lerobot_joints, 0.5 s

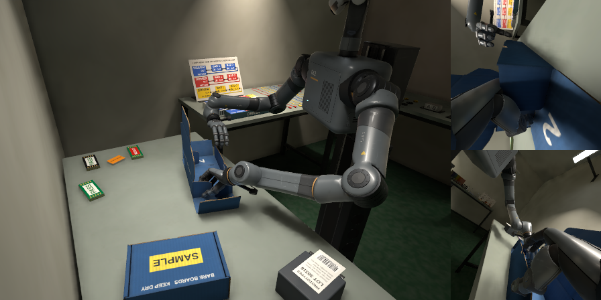R joints 6 39 -5 99 113 -83 -77, 456 -168 94, -2 61 -79, -2 79 61, 71, tips 17 5 124, 28 91 125, 6 95 124, -17 94 121. L joints 26 50 -63 104 15 -17 -15, 568 70 20, 68 -3 -73, -7 99 -11, 0, tips 16 -34 122, 23 -46 122, 6 -47 124, -13 -49 120. Torso joints 661. Base. Camera 664 915 644, -18 -87 -46, -98 19 3
{"right_j1.pos": 6.3, "right_j2.pos": 39.0, "right_j3.pos": -4.8, "right_j4.pos": 99.4, "right_j5.pos": 113.2, "right_j6.pos": -83.2, "right_j7.pos": -77.0, "right_grip.pos": 74, "right_thumb_x.pos": 16.9, "right_thumb_y.pos": 5.1, "right_thumb_z.pos": 123.6, "right_index_x.pos": 27.6, "right_index_y.pos": 91.1, "right_index_z.pos": 124.8, "right_middle_x.pos": 5.6, "right_middle_y.pos": 94.6, "right_middle_z.pos": 124.2, "right_ring_x.pos": -16.8, "right_ring_y.pos": 93.6, "right_ring_z.pos": 121.0, "left_j1.pos": 25.9, "left_j2.pos": 50.3, "left_j3.pos": -62.8, "left_j4.pos": 104.0, "left_j5.pos": 14.6, "left_j6.pos": -16.9, "left_j7.pos": -15.2, "left_grip.pos": 0, "left_thumb_x.pos": 16.4, "left_thumb_y.pos": -33.7, "left_thumb_z.pos": 121.8, "left_index_x.pos": 23.4, "left_index_y.pos": -46.2, "left_index_z.pos": 122.4, "left_middle_x.pos": 5.6, "left_middle_y.pos": -47.2, "left_middle_z.pos": 124.3, "left_ring_x.pos": -12.7, "left_ring_y.pos": -48.7, "left_ring_z.pos": 120.5, "t1.pos": 660.8, "forward.pos": 0.0, "left.pos": 0.0, "turn_left.pos": 0.0}

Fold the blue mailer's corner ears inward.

{"right_j1.pos": 17.7, "right_j2.pos": 34.3, "right_j3.pos": -9.4, "right_j4.pos": 87.7, "right_j5.pos": 109.7, "right_j6.pos": -82.9, "right_j7.pos": -77.6, "right_grip.pos": 40, "right_thumb_x.pos": 17.0, "right_thumb_y.pos": 18.7, "right_thumb_z.pos": 123.8, "right_index_x.pos": 26.2, "right_index_y.pos": 75.9, "right_index_z.pos": 124.5, "right_middle_x.pos": 5.6, "right_middle_y.pos": 77.2, "right_middle_z.pos": 124.8, "right_ring_x.pos": -15.1, "right_ring_y.pos": 74.3, "right_ring_z.pos": 121.0, "left_j1.pos": 25.7, "left_j2.pos": 49.6, "left_j3.pos": -63.6, "left_j4.pos": 101.9, "left_j5.pos": 15.3, "left_j6.pos": -16.1, "left_j7.pos": -15.4, "left_grip.pos": 0, "left_thumb_x.pos": 21.6, "left_thumb_y.pos": -67.4, "left_thumb_z.pos": 105.1, "left_index_x.pos": 22.5, "left_index_y.pos": -29.2, "left_index_z.pos": 113.2, "left_middle_x.pos": 5.6, "left_middle_y.pos": -35.6, "left_middle_z.pos": 117.9, "left_ring_x.pos": -11.9, "left_ring_y.pos": -43.6, "left_ring_z.pos": 117.9, "t1.pos": 660.0, "forward.pos": 0.0, "left.pos": 0.0, "turn_left.pos": 0.0}
